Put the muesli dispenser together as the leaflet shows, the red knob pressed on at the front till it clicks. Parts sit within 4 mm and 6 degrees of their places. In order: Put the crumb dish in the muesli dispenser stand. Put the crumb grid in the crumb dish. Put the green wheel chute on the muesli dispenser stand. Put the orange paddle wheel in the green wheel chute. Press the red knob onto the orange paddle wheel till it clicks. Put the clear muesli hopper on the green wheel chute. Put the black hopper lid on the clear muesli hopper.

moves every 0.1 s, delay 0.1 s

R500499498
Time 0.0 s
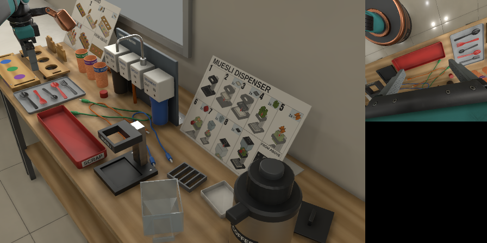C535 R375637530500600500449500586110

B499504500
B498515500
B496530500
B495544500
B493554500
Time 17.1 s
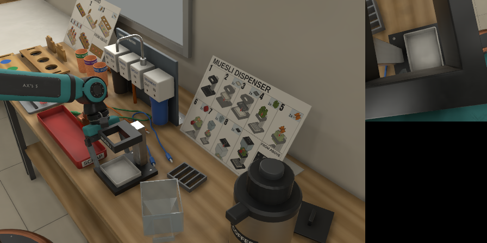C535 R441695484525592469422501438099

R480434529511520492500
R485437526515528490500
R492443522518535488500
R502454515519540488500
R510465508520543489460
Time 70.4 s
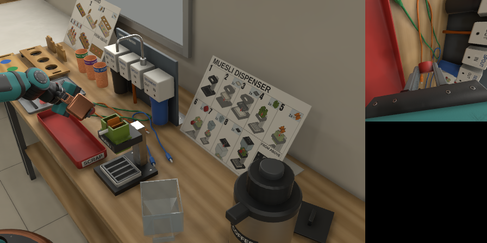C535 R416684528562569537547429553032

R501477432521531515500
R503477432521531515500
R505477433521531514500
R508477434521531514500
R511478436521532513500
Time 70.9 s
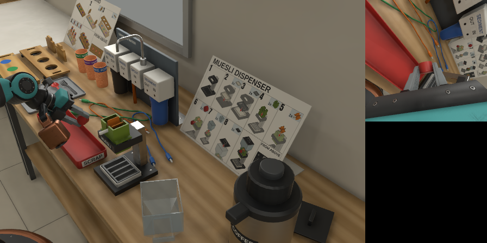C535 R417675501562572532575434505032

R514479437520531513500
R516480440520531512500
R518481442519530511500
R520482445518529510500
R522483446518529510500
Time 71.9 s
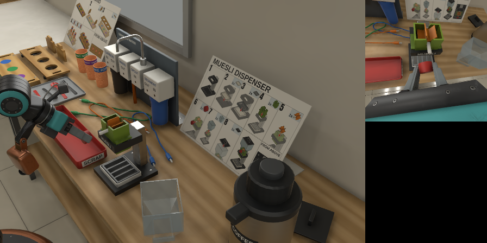C535 R433662462561575524562473426032

hold
R503499501
R501499500
hold
hold
R500500500501500500500
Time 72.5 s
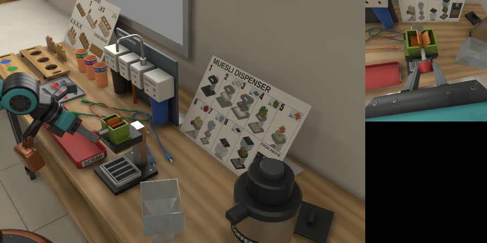C535 R436662462561576522560474424032

hold
hold
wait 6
R500499501
R500499501500501499500
R501499502
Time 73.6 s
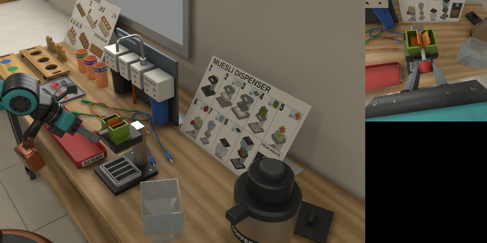C535 R436662463561575523560474424032

R503500503
R504500504
R505500504
R505499504
R505499504
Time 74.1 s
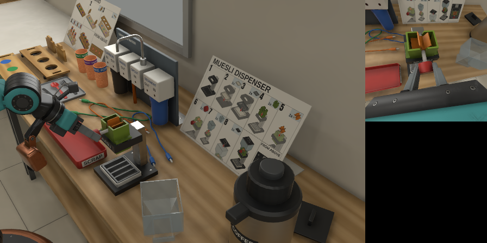C535 R437662464562575522559474424032

R505499504
R505500504
R505499504
R505499504
R506499504
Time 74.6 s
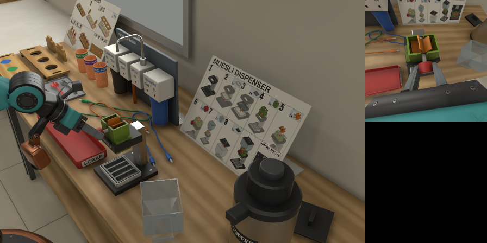C535 R439662466562575522559474424032

R506499504
R505499504
R505499504
R504500504
hold
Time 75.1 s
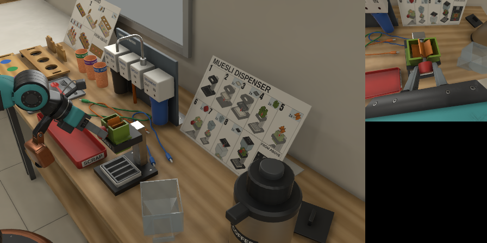C535 R441662467562575522559474424032

hold
hold
R501501500
R498501498
R496501497
R494500496
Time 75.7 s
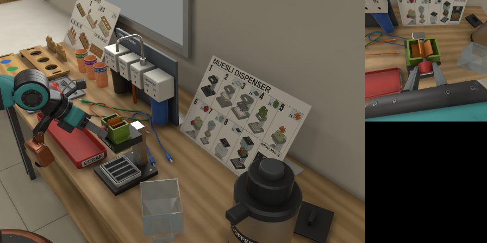C535 R441662467562575523559474424032

R495500496
hold
hold
hold
R501499500
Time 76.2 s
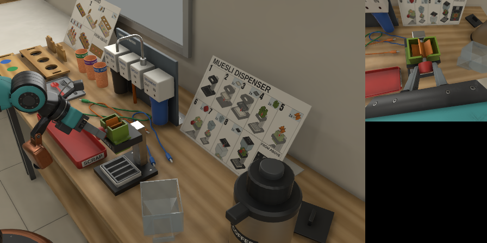C535 R440662466562575523559474424032

R503499502
hold
R503499502500500500512
hold
hold
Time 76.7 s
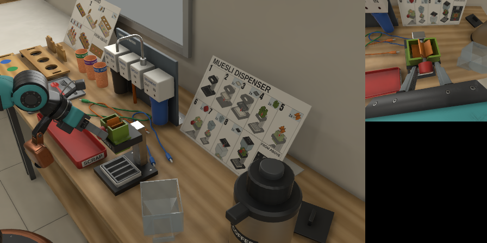C535 R441662467562575523559474424044

hold
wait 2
R493492497
R487485493
R482478483497498502500
R484478472493494504500
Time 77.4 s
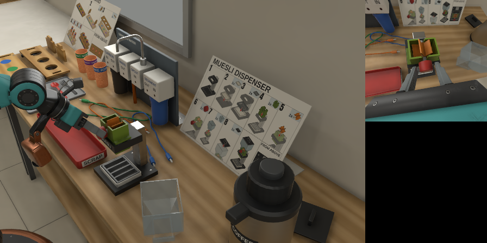C535 R438659465562575522559474424044

R496488461489489507500
R509501454486485510500
R523512450484482512500
R532516448483480513500
R540516450482479514500
